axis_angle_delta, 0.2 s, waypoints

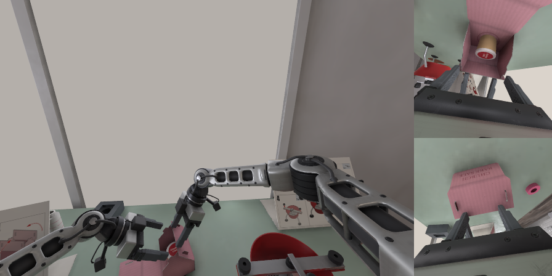R 517 -71 119, -4 50 -86, -100 -7 0, 66. L 513 -18 119, 5 -79 -61, 100 7 0, 101. Base. Camera 128 -32 554, 90 -34 -27, -35 -94 0

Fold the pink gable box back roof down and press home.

right position: 0.1 -0.9 -0.3; rotation: 1.00 0.00 0.01 3.6
left position: -0.4 4.6 -0.5; rotation: 1.00 0.07 0.00 12.4; gripper: 7.8
base: 0.0 0.0 0.0
